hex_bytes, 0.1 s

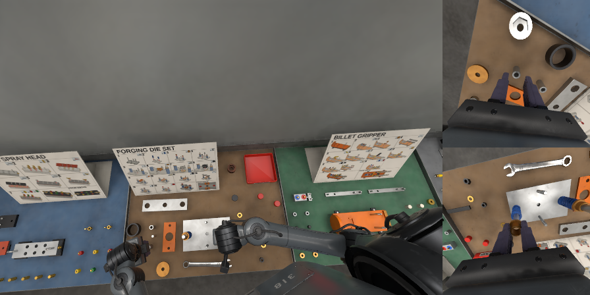R 20 816 -38, 0 100 0, -100 0 -7, 23. L -322 922 -99, 0 100 0, -32 0 95, 33. Base. Head -29 69. Camera 996, 0 93 36, 100 0 0

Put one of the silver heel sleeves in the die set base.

7FC800843800800800FFF80480988E800800800A67800800800800800
